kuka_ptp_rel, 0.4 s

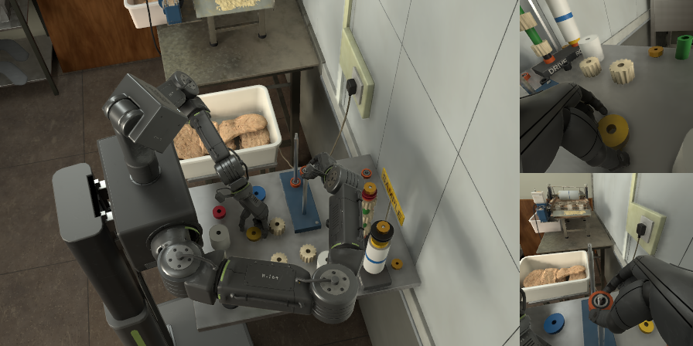R joints 90 35 -96 102 119 -39 14, 450 43 237, -48 40 -78, 64 77 0, 13, tips 15 22 104, 12 58 105, 5 38 53, -9 36 47, -19 35 42. L joints 39 54 -88 130 27 -38 56, 289 42 15, -26 -32 -91, -77 64 0, 38, tips 12 -5 105, 13 -73 105, 5 -37 62, -8 -34 55, -18 -33 50. Torso joints 803. Base. Camera 91 -784 1476, 16 57 -81, 95 -32 -4

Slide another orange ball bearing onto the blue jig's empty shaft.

R: PTP_REL {A1 -2.23, A2 -0.25, A3 -0.45, A4 -0.77, A5 -0.93, A6 1.03, A7 -1.47}
R: GRIP(0.6)
R: SET_thumb({thumb_x -1.7, thumb_y 0.3, thumb_z 0.0})
R: SET_index({index_x -0.2, index_y -1.6, index_z -1.4})
L: PTP_REL {A1 0.05, A2 -0.01, A3 -0.01, A4 -0.02, A5 0.08, A6 0.00, A7 -0.03}
L: GRIP(38.0)
